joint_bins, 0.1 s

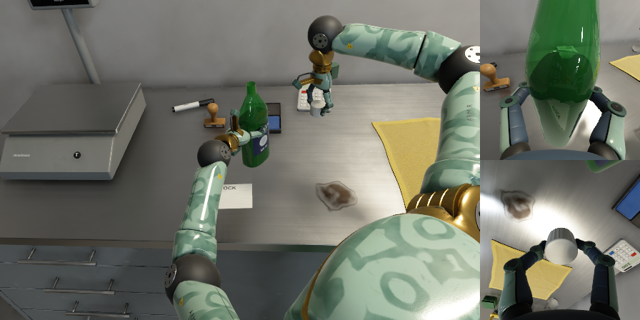R joints -47 116 57 90 -74 93 -146, 403 -336 169, 1 0 -100, 98 -21 1, 25, tips 0 -17 95, 0 19 96. L joints 63 -8 -52 60 -106 32 -123, 510 -231 127, 36 -91 -22, -93 -37 1, 47, tips 0 32 96, 0 -26 97. Torso joints 390. Camera -4 205 638, 58 -44 -68, -65 -75 -7

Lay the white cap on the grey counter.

123 127 118 132 125 113 137 30 128 128 128 128 128 128 129 127 129 121 130 126 124 97 128 128 128 128 128 128 129
